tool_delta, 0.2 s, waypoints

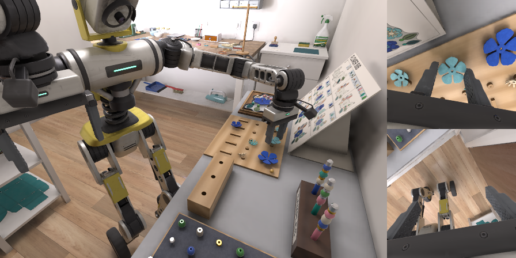R -227 220 272, 0 100 0, -73 0 -68, 110. L 280 413 561, 1 100 0, -89 0 -46, 44. Base. Camera 457, 0 56 83, 100 0 0

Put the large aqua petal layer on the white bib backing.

L499500489499499501496
